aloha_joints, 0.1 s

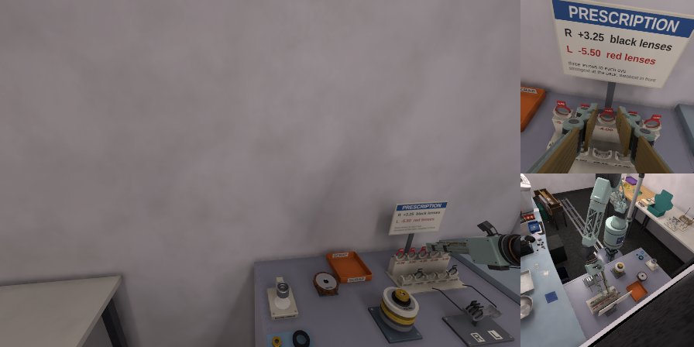R joints 58 40 112 97 44 36, 674 -601 187, 80 1 -60, 1 -100 -1, 34. Torso joints 148. Camera 73 198 757, 93 -11 -34, -12 -99 0
[1.017, 0.694, 1.958, 1.685, 0.761, 0.632, 0.20, 0.148]

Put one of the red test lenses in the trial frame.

[0.992, 0.717, 1.941, 1.742, 0.755, 0.601, 0.20, 0.148]
